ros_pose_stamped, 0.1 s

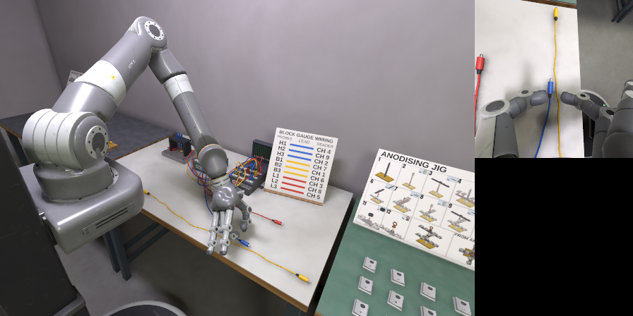R 396 -216 48, -6 -54 -84, -99 -5 11, 22, tips 0 -23 158, 30 125 157, 0 22 160, -30 122 159. Camera -100 -551 667, 70 52 -49, 61 -79 4
pose: {position: {x: 0.3956, y: -0.2162, z: 0.0478}, orientation: {x: 0.705, y: -0.650, z: 0.167, w: 0.230}}
gripper: {position: 0.0217}
thumb: {thumb_x: 0.0000, thumb_y: -0.0233, thumb_z: 0.1581}
index: {index_x: 0.0303, index_y: 0.1248, index_z: 0.1569}
middle: {middle_x: 0.0000, middle_y: 0.0217, middle_z: 0.1603}
ring: {ring_x: -0.0303, ring_y: 0.1220, ring_z: 0.1594}

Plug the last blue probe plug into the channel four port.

pose: {position: {x: 0.3956, y: -0.2182, z: 0.0355}, orientation: {x: 0.694, y: -0.629, z: 0.208, w: 0.282}}
gripper: {position: 0.0216}
thumb: {thumb_x: 0.0000, thumb_y: -0.0232, thumb_z: 0.1582}
middle: {middle_x: 0.0000, middle_y: 0.0220, middle_z: 0.1596}
ring: {ring_x: -0.0303, ring_y: 0.1255, ring_z: 0.1560}
